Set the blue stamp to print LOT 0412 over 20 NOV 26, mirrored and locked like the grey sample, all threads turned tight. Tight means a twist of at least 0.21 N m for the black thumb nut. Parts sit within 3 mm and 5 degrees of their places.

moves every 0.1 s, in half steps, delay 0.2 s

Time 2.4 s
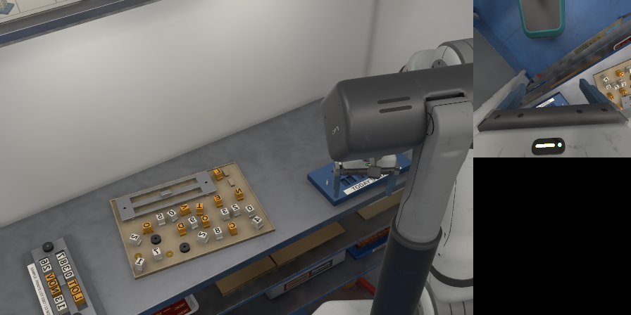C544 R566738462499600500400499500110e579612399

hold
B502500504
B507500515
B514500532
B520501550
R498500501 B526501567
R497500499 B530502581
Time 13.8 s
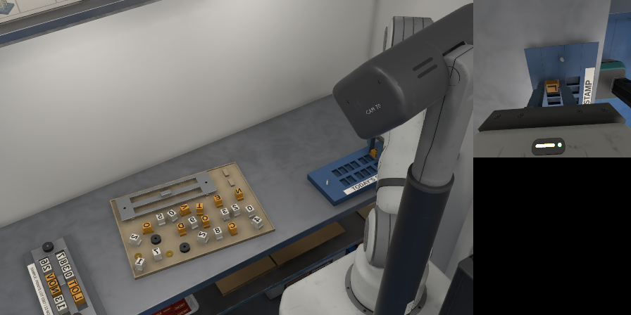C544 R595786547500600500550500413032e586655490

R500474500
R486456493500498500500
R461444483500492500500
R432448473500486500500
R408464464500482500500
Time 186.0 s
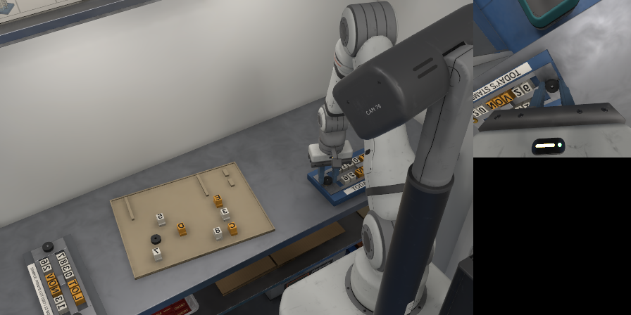C544 R556784518500600502400500509027e562641480

R500502500502612504500
R500502500501612502500
R500502500501612502500
R500502500502612504500
R500502500502612504500
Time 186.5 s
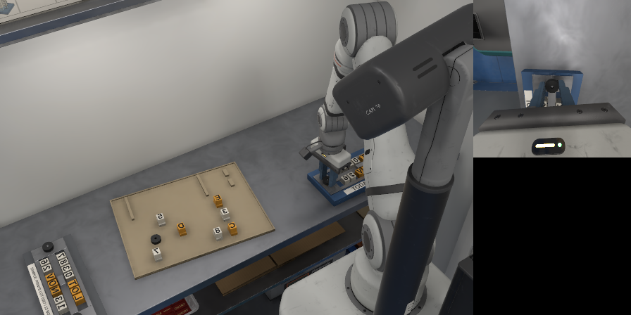C544 R556784518500600501457499590027e562641480

R500502500501612502500
R500502500501612502500
R500502500503610501500
R500502500501594502500
R500502500501572502500
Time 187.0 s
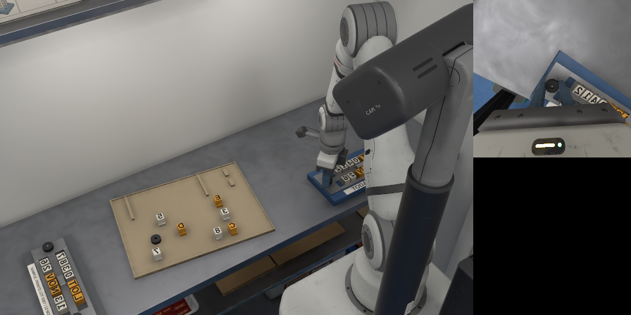C544 R556784518500600501556499583027e562641480

R500502500500542500500
hold
hold
hold
R500502500500500500510
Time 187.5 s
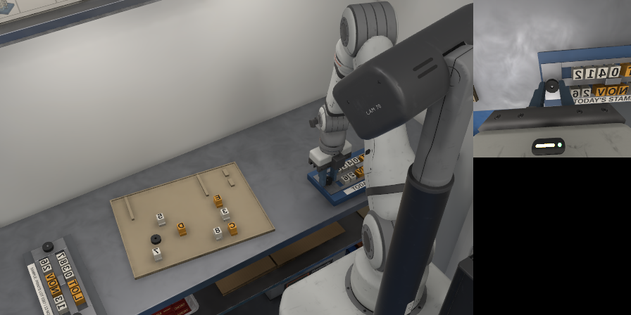C544 R556784518500600501586500551027e562641480

R500502500500500500507
hold
R500500500
hold
R500500500
R498502501500486500500
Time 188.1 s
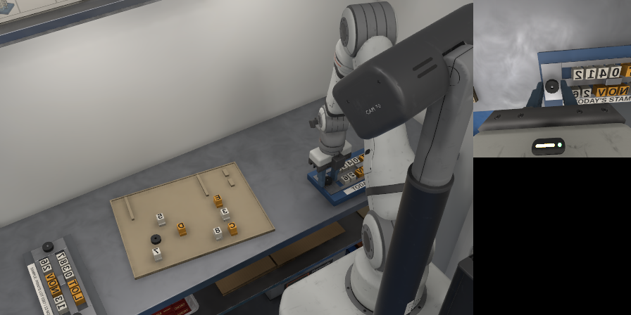C544 R556784518500600501586500551034e562641480

R498500501500458500500
R500500500502430499500
R502500499502408499500
R500500500499394498500
R500500500499390498500
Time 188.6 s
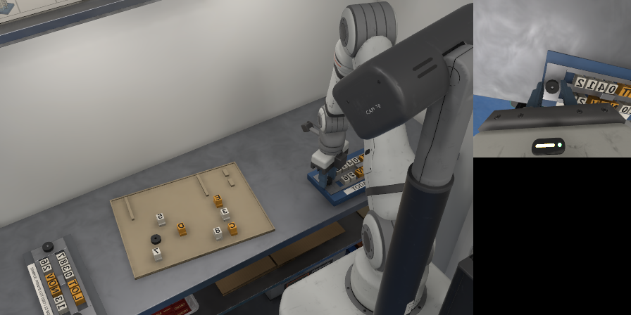C544 R556785518499600502553498585034e562641480

R500500500499388498500
R500498500500388500500
R500498500500390500500
R500500500501390497500
R500500500501388497500
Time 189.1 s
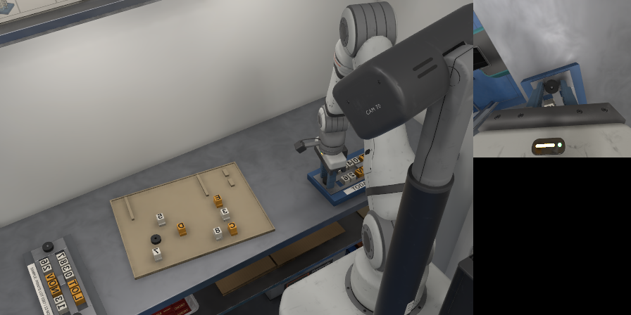C544 R556784518499600502453498588034e562641480

R500500500499388498500
R502500499499390498500
R502500499500390500500
R500500500500388500500
R500500500499388498500
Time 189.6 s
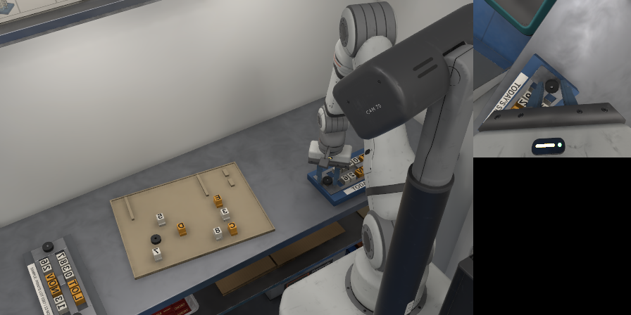C544 R556785518500600502400499504034e562641480

R500500500501390497500
R500500500501390497500
R500498500499388498500
R500498500499388498500
R500500500500390500500
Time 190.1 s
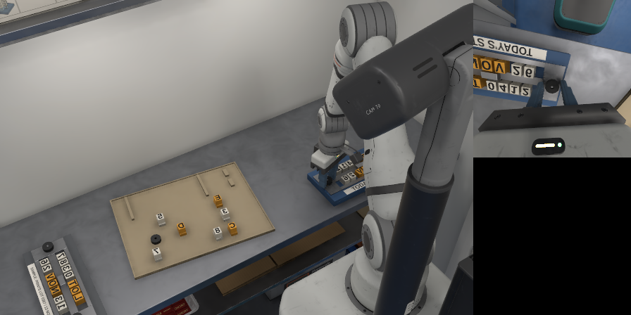C544 R556785518500600502438501421034e562641480

R499500498500390500500
R500500500500388500500
R500500500501388497500
R500500500501400497500
R500500500500418500500
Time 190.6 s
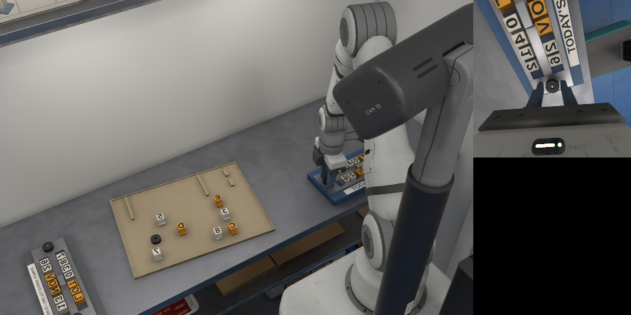C544 R556785518500600502547502412034e562641480

R500500500500444500500
R502500499500474500500
hold
R500498500
hold
